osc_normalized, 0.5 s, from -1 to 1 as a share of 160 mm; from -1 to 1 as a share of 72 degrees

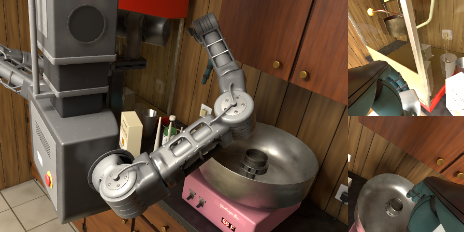R 529 40 575, 0 0 -100, 100 0 0, 96, tips 15 -12 123, 21 106 124, 4 106 125, -13 107 122. L 293 601 275, 31 -4 -95, -27 -96 -4, 33, tips 15 -20 124, 21 -68 125, 4 -68 126, -12 -64 121. Base. Camera -271 -804 997, 53 71 -46, 83 -54 13

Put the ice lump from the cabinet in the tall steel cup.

[0.000, 0.000, 0.000, 0.000, 0.000, 0.000, -1.00, 0.000, 0.000, 0.000, 0.000, 0.000, 0.000, 0.000, 0.000, 0.000, 0.000, 0.000, 0.000, 0.412, -0.108, -0.082, 0.081, 0.065, -0.150, 0.62, 0.000, 0.000, 0.000, 0.000, 0.000, 0.000, 0.000, 0.000, 0.000, 0.000, 0.000, 0.000, 0.000, 0.000, 0.000]
